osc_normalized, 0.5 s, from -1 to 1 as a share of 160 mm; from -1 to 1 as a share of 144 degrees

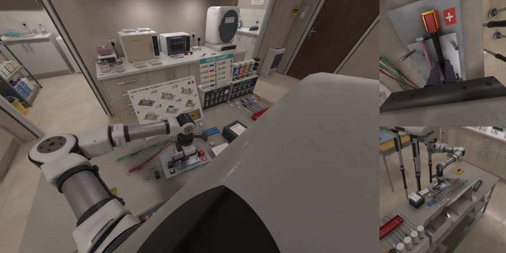R 503 -286 49, 0 0 -100, -94 34 0, 13. Base. Camera 230 -56 601, 53 -49 -69, -68 -73 0

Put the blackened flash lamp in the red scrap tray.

[0.003, -0.003, 0.146, 0.001, 0.000, 0.002, 0.84, 0.000, 0.000, 0.000]
